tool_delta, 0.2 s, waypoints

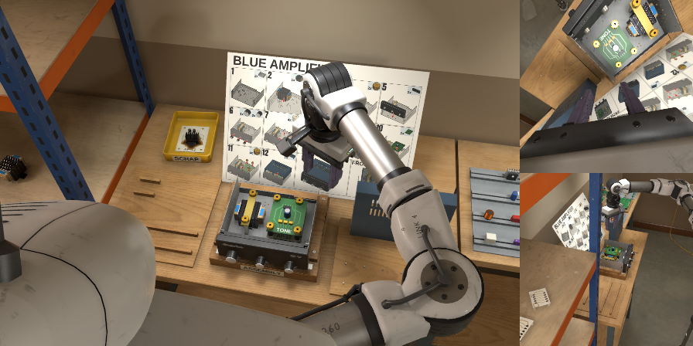R 83 781 636, 0 100 1, -75 -1 67, 50. Base. Camera 961, -3 77 63, 100 4 0

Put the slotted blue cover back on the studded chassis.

R488478491500500450500
